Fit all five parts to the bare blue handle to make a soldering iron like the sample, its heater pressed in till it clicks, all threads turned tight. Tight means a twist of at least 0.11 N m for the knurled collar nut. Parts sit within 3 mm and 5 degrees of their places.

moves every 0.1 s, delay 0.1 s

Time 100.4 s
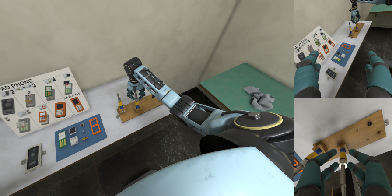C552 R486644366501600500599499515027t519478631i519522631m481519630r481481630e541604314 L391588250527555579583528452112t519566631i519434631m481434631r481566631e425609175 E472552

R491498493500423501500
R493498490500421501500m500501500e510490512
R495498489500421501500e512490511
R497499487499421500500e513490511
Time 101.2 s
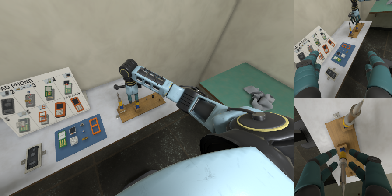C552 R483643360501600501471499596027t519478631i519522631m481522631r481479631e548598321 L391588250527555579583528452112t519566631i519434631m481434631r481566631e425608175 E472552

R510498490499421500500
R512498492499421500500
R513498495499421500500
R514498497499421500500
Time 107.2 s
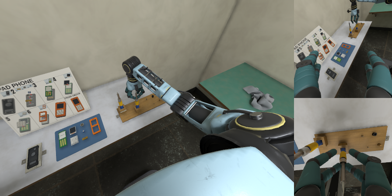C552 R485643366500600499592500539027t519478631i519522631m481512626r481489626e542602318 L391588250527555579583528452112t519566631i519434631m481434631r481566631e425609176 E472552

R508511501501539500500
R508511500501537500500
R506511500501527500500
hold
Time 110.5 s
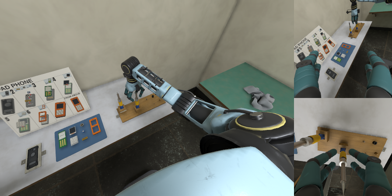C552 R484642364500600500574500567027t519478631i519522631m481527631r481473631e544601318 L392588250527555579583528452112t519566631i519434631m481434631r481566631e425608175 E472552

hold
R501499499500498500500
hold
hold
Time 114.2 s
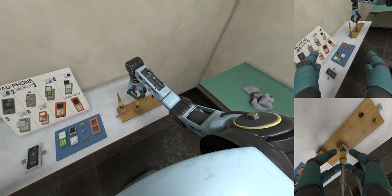C552 R488644366499600499597500474027t519478631i519522631m481515623r481489620e541605314 L391588250527555579583528452112t519566631i519434631m481434631r481566631e425608176 E472552

Rm500511502r500487504
Rm500513503
Rm500509502r500487504
Rm500502503r500495503
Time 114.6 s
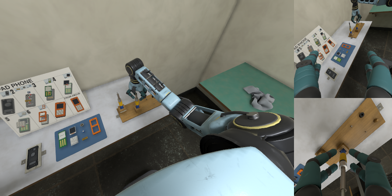C552 R488646366500600500597500474027t519478631i519522631m481527626r481478623e541606312 L391588250527555579583528452112t519566631i519434631m481434631r481566631e425608175 E472552

Rm500497503r500501503
hold
Rm500498502r500503502
Rm500501502r500501502
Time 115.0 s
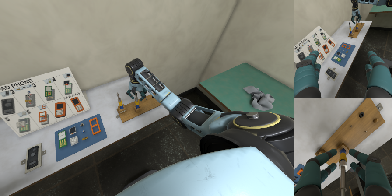C552 R488646366500600500597500474027t519478631i519522631m481526629r481477627e541606312 L391588250527555579583528452112t519566631i519434631m481434631r481566631e425608175 E472552

Rm500501502r500500502
Rr500498502
R501498499t500492500i500508500m500502501r500494503
R501490499t500489499i500512500m500506500r500491502
R501480500t500491500i500510500r500492502
R501466500t500495500
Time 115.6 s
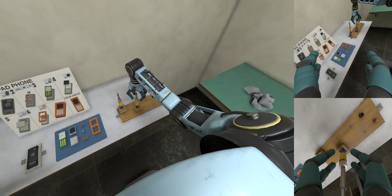C552 R488645366500600500597500474039t519472631i519527631m481529631r481472630e541606312 L391588250527555579583528452112t519566631i519434631m481434631r481566631e425608175 E472552

R501455500m500502500e499487513
R501448500e509477524
R502448499e520467533
R504454496502497499500e527466532
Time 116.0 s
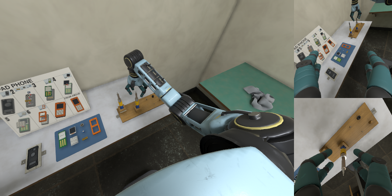C552 R488633366500600501597500474049t519467631i519532631m481533631r481467631e541602316 L392588250527555579583528452112t519566631i519434631m481434631r481566631e425608175 E472552

R508464491504493499500e529473524
R511475485507488498500e529485513
R512484480509484498500e528494505
R512489477511482499500
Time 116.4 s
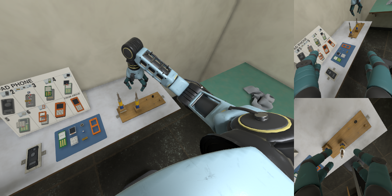C552 R489620364501600506598500480049t519467631i519532631m481533631r481467631e550594324 L391588250527555579583528452112t519566631i519434631m481434631r481566631e425608175 E472552

R513492476512481499500
R514494476512480500500
R514494476512481500500
R514495476511481500500
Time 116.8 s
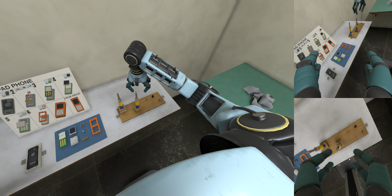C552 R493617357499598519600501500050t519467631i519533631m481533631r481467631e559595324 L391588250527555579583528452112t519566631i519434631m481434631r481566631e425609175 E472552

R512495477511482501500
R510496481509485501500
R508497486506489501500
R505498491
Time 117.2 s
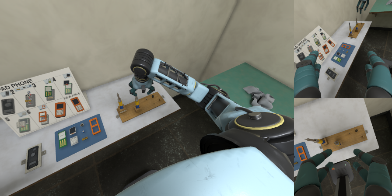C552 R496615351493595531598500520050t519467631i519533631m481533631r481467631e568596321 L391588250527555579583528452112t519566631i519434631m481434631r481566631e425608175 E472552

R503499496501497500500
hold
hold
hold
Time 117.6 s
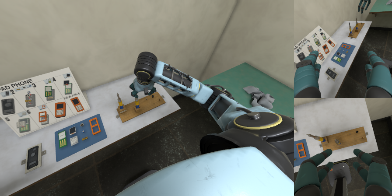C552 R497614349491594533597500525050t519467631i519533631m481533631r481467631e571595321 L391588250527555579583528452112t519566631i519434631m481434631r481566631e425608175 E472552

hold
hold
hold
hold
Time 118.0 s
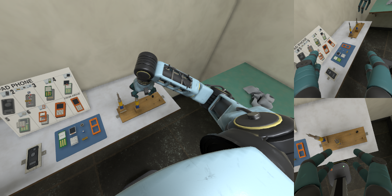C552 R497614349491594533597500526050t519467631i519533631m481533631r481467631e571595321 L391588250527555579583528452112t519566631i519434631m481434631r481566631e425608175 E472552

R501499499
hold
hold
hold
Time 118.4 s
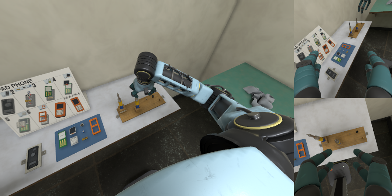C552 R497614349491594533597500525050t519467631i519533631m481533631r481467631e571595321 L391588250527555579583528452112t519566631i519434631m481434631r481566631e425608175 E472552

done
